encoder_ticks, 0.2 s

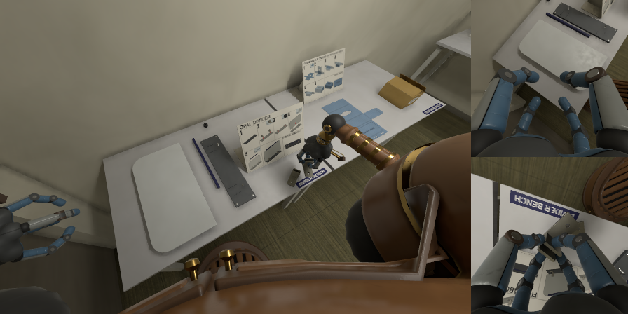R joints 96 61 -105 113 57 -88 -56, 480 -516 129, 1 -1 -100, 22 98 -1, 35, tips 0 -26 179, 19 0 177, 0 28 179, -19 0 177. L joints -46 -48 97 144 88 -94 100, 357 457 382, 50 -35 -79, -4 -92 38, 65, tips 0 42 178, 42 0 179, 0 -42 179, -42 0 179. Torso joints 542. Base. Head -14 57. Camera 100 -18 923, 53 -13 -84, -24 -97 0
3140,2744,852,3333,2698,1043,1411,35,0,-26,179,19,0,177,0,28,179,-19,0,177,1529,1500,3156,3682,3049,973,3191,65,0,42,178,42,0,179,0,-42,179,-42,0,179,542,0,0,2048,1889,2696

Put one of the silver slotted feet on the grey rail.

3135,2777,874,3403,2740,1001,1397,19,0,2,161,-9,-1,156,-1,-12,152,11,-1,156,1528,1500,3156,3682,3049,973,3191,65,0,43,178,42,0,179,0,-42,179,-42,0,179,541,0,0,2048,1890,2696
